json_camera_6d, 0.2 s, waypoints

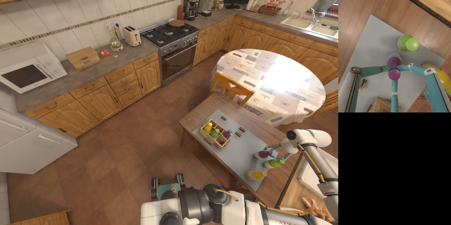R 697 281 785, 1 54 84, -75 56 -36, 19, tips 0 -15 198, 12 8 199, -15 9 199. Base. Camera 980, -1 -54 -84
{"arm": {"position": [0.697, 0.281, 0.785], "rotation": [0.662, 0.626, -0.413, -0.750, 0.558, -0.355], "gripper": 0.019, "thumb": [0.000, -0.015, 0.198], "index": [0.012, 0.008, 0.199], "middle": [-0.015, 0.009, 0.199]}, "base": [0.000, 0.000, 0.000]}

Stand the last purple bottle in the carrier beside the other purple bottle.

{"arm": {"position": [0.675, 0.255, 0.760], "rotation": [0.661, 0.626, -0.413, -0.750, 0.559, -0.353], "gripper": 0.004, "thumb": [0.000, 0.008, 0.190], "index": [-0.016, -0.010, 0.185], "middle": [0.014, -0.009, 0.185]}, "base": [0.000, 0.000, 0.000]}
